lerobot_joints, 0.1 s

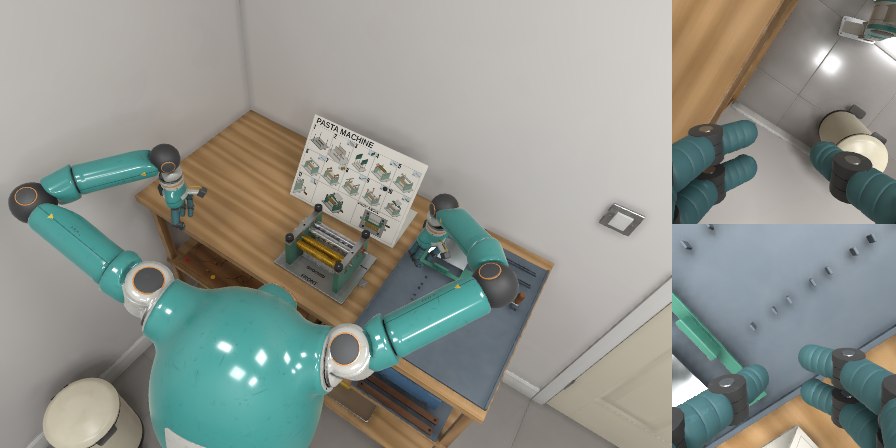R joints 122 81 -118 97 -67 70 81, 478 -356 131, 1 1 -100, -63 78 0, 18, tips 0 -18 146, 12 17 147, -12 17 147. L joints 102 103 -75 128 -68 90 -118, 332 331 202, 1 0 -100, -97 -24 0, 30, tips 0 24 145, 12 -24 147, -12 -23 147. Torso joints 470. Base. Camera -371 -264 1249, 62 13 -78, 29 -96 6
{"right_j1.pos": 121.7, "right_j2.pos": 80.9, "right_j3.pos": -118.1, "right_j4.pos": 97.2, "right_j5.pos": -67.2, "right_j6.pos": 70.2, "right_j7.pos": 81.1, "right_grip.pos": 14, "right_thumb_x.pos": 0.0, "right_thumb_y.pos": -17.7, "right_thumb_z.pos": 145.6, "right_index_x.pos": 11.5, "right_index_y.pos": 16.6, "right_index_z.pos": 146.8, "right_middle_x.pos": -11.5, "right_middle_y.pos": 17.2, "right_middle_z.pos": 147.1, "left_j1.pos": 101.8, "left_j2.pos": 102.9, "left_j3.pos": -74.8, "left_j4.pos": 128.2, "left_j5.pos": -68.5, "left_j6.pos": 89.6, "left_j7.pos": -117.8, "left_grip.pos": 24, "left_thumb_x.pos": 0.0, "left_thumb_y.pos": 23.9, "left_thumb_z.pos": 145.0, "left_index_x.pos": 11.5, "left_index_y.pos": -23.5, "left_index_z.pos": 146.6, "left_middle_x.pos": -11.5, "left_middle_y.pos": -23.5, "left_middle_z.pos": 146.8, "t1.pos": 470.4, "forward.pos": 0.0, "left.pos": 0.0, "turn_left.pos": 0.0}

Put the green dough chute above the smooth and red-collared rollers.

{"right_j1.pos": 114.5, "right_j2.pos": 78.1, "right_j3.pos": -115.8, "right_j4.pos": 87.8, "right_j5.pos": -66.9, "right_j6.pos": 69.0, "right_j7.pos": 57.1, "right_grip.pos": 14, "right_thumb_x.pos": 0.0, "right_thumb_y.pos": -17.7, "right_thumb_z.pos": 145.6, "right_index_x.pos": 11.5, "right_index_y.pos": 16.1, "right_index_z.pos": 147.1, "right_middle_x.pos": -11.5, "right_middle_y.pos": 17.4, "right_middle_z.pos": 147.1, "left_j1.pos": 101.6, "left_j2.pos": 102.8, "left_j3.pos": -74.9, "left_j4.pos": 128.1, "left_j5.pos": -68.6, "left_j6.pos": 89.5, "left_j7.pos": -117.9, "left_grip.pos": 24, "left_thumb_x.pos": 0.0, "left_thumb_y.pos": 24.2, "left_thumb_z.pos": 145.0, "left_index_x.pos": 11.5, "left_index_y.pos": -23.4, "left_index_z.pos": 146.6, "left_middle_x.pos": -11.5, "left_middle_y.pos": -23.4, "left_middle_z.pos": 146.8, "t1.pos": 470.3, "forward.pos": -0.1, "left.pos": -0.1, "turn_left.pos": 0.0}
